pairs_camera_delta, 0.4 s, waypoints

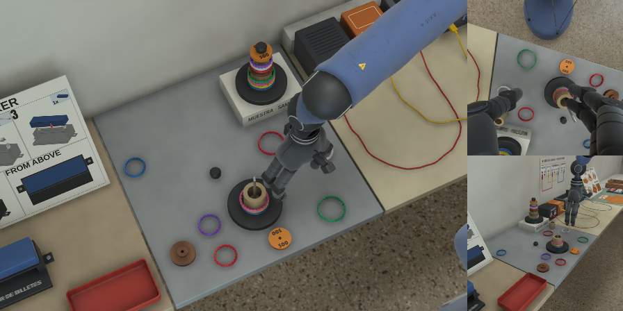R 137 44 1597, 0 48 88, -79 54 -30, 84, tips 0 -54 176, 15 53 178, -15 52 178. Base. Camera 1584, -3 -48 -88

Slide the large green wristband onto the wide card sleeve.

position x=+92 y=+52 z=+82 rotation rx=-0.3 ry=+1.1 rz=-0.7 grip=+1 thumb thumb_x=+0 thumb_y=+0 thumb_z=+0 index index_x=+0 index_y=+0 index_z=+0 middle middle_x=+0 middle_y=+0 middle_z=+0 | base forward=+0 left=+0 turn_left=+0.0
